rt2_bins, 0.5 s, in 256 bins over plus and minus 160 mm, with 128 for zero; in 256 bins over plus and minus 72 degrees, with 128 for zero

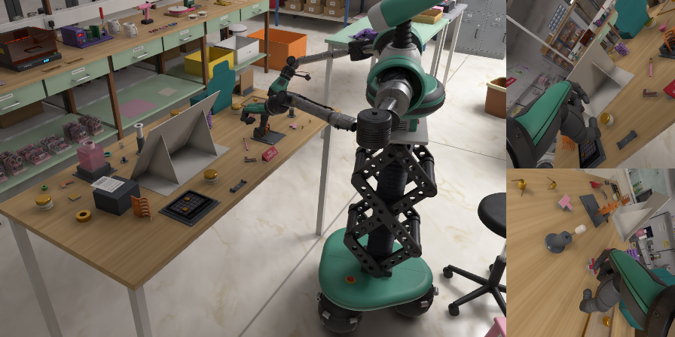R 562 -371 34, 32 -5 -95, 14 99 0, 28, tips 16 18 107, 16 77 108, 6 44 74, -10 40 66, -22 40 60. L 508 280 230, 33 4 -94, -84 47 -28, 18, tips 17 -24 106, 17 -70 108, 6 -44 74, -10 -40 66, -21 -39 60. Base. Camera 97 1725 1004, 23 -82 -53, -96 -26 0

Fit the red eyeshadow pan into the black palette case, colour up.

0 142 151 131 128 128 129 181 128 128 128 128 128 128 128 128 128 128 128 128 128 128 128 128 128 128 128 128 128 207 128 128 128 128 128 128 128 128 128 128 128 128 128 128 128 128 128 128
